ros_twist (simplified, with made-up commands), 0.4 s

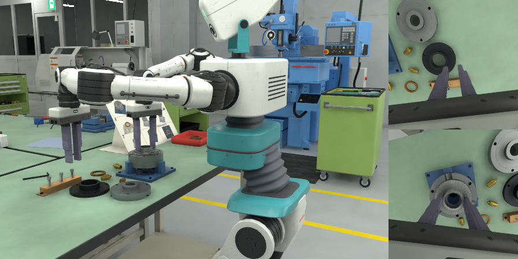R 423 50 907, 0 0 -100, 35 94 0, 53. L 481 351 928, 0 0 -100, -1 100 0, 25. Base. Camera -457 1191 1256, 49 -85 -20, -86 -50 0

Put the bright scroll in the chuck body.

right_twist: {linear: {x: 0.000, y: 0.001, z: -0.042}, angular: {x: 0.00, y: 0.00, z: 0.00}}
right_gripper: {position: 0.043}
left_twist: {linear: {x: 0.000, y: 0.000, z: 0.000}, angular: {x: 0.00, y: 0.00, z: 0.00}}
left_gripper: {position: 0.025}
cmd_vel: {linear: {x: 0.000, y: 0.000}, angular: {z: 0.000}}
